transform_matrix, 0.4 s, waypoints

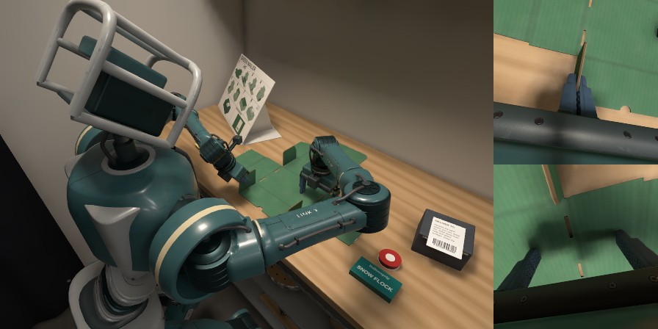R 525 -118 15, 0 0 -100, 2 -100 0, 109. L 385 89 52, 55 1 -84, 2 -100 -1, 2. Base. Camera -88 -502 687, 51 62 -60, 76 -65 -3
right matrix: 1.000 0.015 0.002 0.525 0.015 -1.000 -0.001 -0.118 0.002 0.001 -1.000 0.015; gripper: 0.109
left matrix: 0.838 0.017 0.545 0.385 0.011 -1.000 0.014 0.089 0.545 -0.006 -0.838 0.052; gripper: 0.002
base: 0.000 0.000 0.000

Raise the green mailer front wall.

right matrix: 1.000 0.012 -0.003 0.525 0.012 -1.000 -0.026 -0.119 -0.003 0.026 -1.000 -0.002; gripper: 0.110
left matrix: 0.938 0.024 0.346 0.412 0.022 -1.000 0.011 0.091 0.346 -0.003 -0.938 0.068; gripper: 0.004
